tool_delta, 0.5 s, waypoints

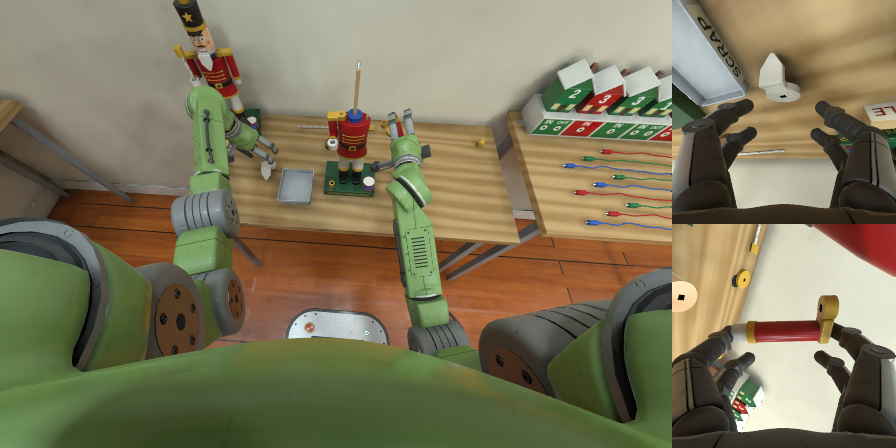R 188 502 508, 16 28 94, -44 -84 33, 98, tips 18 -60 146, 18 55 146, -18 45 147, -18 -45 146. L -248 660 574, 26 93 24, -89 13 44, 69, tips 18 43 147, 18 -42 147, -18 -41 146, -18 42 146. Base. Camera 736, 0 90 43, 100 0 0

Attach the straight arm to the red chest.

R541551475472487555485t500506501i500491501r500500500 L500500500500500500499t500500500i500499500m500500500r500500500 B500500500
